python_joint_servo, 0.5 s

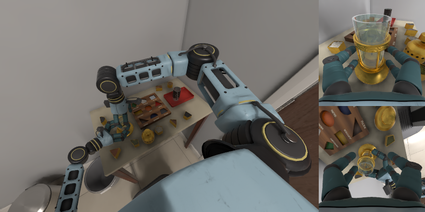R joints 97 28 -98 102 94 -84 -78, 441 -58 157, 1 0 -100, -88 47 -1, 69, tips 19 -42 131, 19 42 130, -19 43 131, -19 -43 131. L joints 4 13 -22 96 79 -51 19, 476 -24 49, 34 -90 -27, -94 -35 0, 68, tips 18 42 131, 19 -42 131, -19 -42 131, -19 43 131. Torso joints 691. Base. Head -33 50. Camera 118 -42 586, 53 -35 -77, -54 -84 0
right.servo_j([1.686, 0.491, -1.702, 1.787, 1.645, -1.473, -1.366])
right.gripper.move(0.069)
right.move_thumb(0.019, -0.042, 0.131)
right.move_index(0.019, 0.042, 0.130)
right.move_middle(-0.019, 0.043, 0.131)
right.move_ring(-0.019, -0.043, 0.131)
left.servo_j([0.068, 0.221, -0.381, 1.670, 1.376, -0.882, 0.337])
left.gripper.move(0.068)
left.move_thumb(0.018, 0.042, 0.131)
left.move_index(0.019, -0.042, 0.131)
left.move_middle(-0.019, -0.042, 0.131)
left.move_ring(-0.019, 0.043, 0.131)
torso.move(0.691)
base.move(0.000, 0.000, 0.000)
head.move(-0.576, 0.881)

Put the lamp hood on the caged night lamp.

right.servo_j([1.680, 0.664, -1.732, 2.039, 1.602, -1.449, -1.680])
right.move_index(0.019, 0.043, 0.130)
left.servo_j([0.068, 0.220, -0.380, 1.664, 1.378, -0.880, 0.330])
left.move_middle(-0.019, -0.043, 0.131)
left.move_ring(-0.019, 0.042, 0.131)
torso.move(0.693)
